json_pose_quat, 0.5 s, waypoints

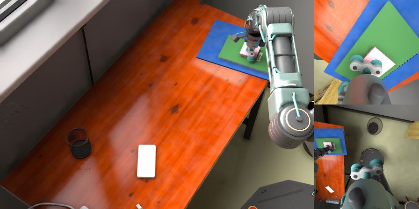R 459 -240 414, 0 1 -100, -42 -91 -1, 40. L 645 66 37, 0 0 -100, 97 -25 0, 0. Camera -454 756 1414, 56 -14 -81, -26 -96 -1
{"right": {"position": [0.459, -0.240, 0.414], "rotation": [0.003, -0.976, 0.217, -0.001], "gripper": 0.040}, "left": {"position": [0.645, 0.066, 0.037], "rotation": [0.001, 0.790, 0.613, -0.002], "gripper": 0.000}}

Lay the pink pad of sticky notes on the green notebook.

{"left": {"position": [0.645, 0.067, 0.025], "rotation": [-0.005, 0.790, 0.613, -0.005]}}
